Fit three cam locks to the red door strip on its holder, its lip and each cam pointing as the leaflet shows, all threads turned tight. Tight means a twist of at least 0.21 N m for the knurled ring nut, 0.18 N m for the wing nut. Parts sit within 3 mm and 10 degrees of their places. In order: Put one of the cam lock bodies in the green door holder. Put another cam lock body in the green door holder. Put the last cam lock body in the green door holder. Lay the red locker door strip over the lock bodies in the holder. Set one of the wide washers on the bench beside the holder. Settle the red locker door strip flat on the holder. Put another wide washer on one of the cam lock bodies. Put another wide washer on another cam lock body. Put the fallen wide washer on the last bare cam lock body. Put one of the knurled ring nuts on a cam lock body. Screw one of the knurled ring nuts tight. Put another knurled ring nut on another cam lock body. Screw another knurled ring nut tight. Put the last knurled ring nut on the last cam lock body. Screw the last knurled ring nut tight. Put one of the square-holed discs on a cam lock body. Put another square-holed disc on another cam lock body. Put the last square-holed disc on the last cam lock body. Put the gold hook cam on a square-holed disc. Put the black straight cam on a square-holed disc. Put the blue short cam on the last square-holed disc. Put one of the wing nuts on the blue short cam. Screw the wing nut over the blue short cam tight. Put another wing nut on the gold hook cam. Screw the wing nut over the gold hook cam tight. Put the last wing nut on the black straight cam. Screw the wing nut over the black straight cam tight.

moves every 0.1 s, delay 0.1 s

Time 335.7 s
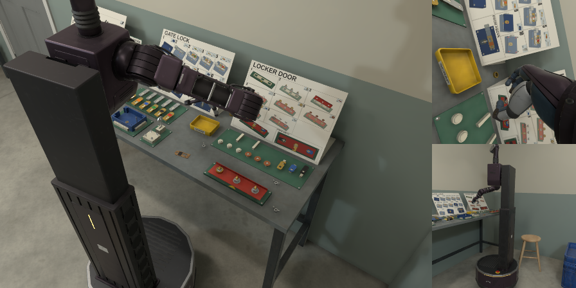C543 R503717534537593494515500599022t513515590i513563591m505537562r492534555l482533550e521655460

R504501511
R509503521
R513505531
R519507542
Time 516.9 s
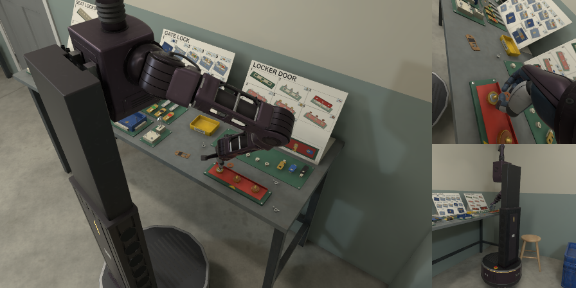C543 R503735475500600500492500600000t514530590i516545592m506536562r491534555l482532550e536641419

R500499501t500493500i499512500
R503496504500498500500t499485501i497519500
R507494509500493500500e504493503
R513496517500484500500e506489513
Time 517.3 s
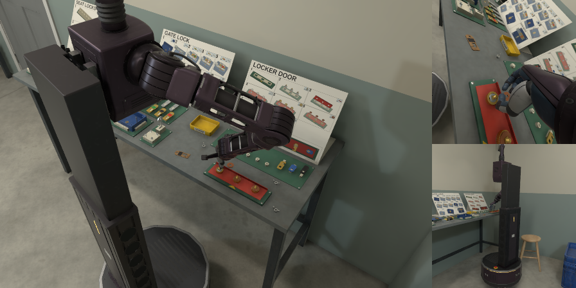C543 R504734476500600500490500600012t514522591i514557592m506536562r491534555l482532550e537640420

R518500522500476500500t500497499
R520507524500470500500
R518514522500469500500
R511522514500473499500
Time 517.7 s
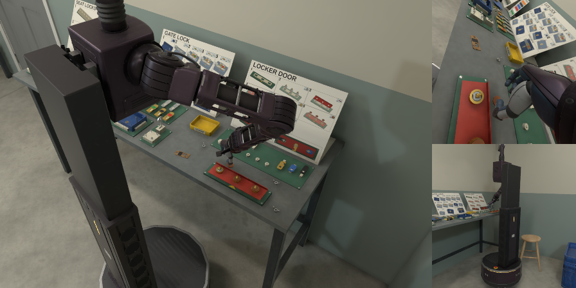C543 R511736484500600501457499590020t514517590i514562592m505536562r491534555l482532550e538638430

R504524505500481500500
R500519500500490500500
R499512499
hold
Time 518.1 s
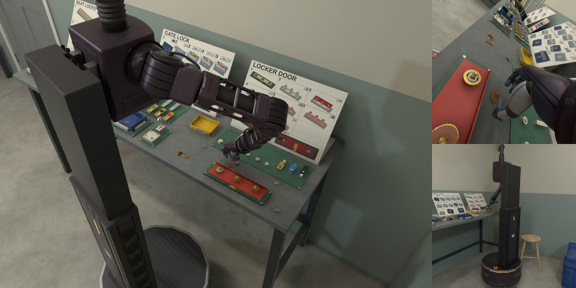C543 R514744486499600501438499578020t514517590i514562592m505536562r491534555l482532550e534645434

R498502501
R499500501
hold
hold
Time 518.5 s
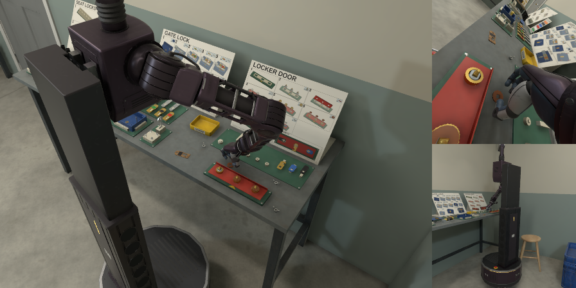C543 R514745487500600501438499578020t514517590i514562592m505536562r491534555l482532550e534646434

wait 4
R499503500
R499506501499500500500
R499508501
R499509501
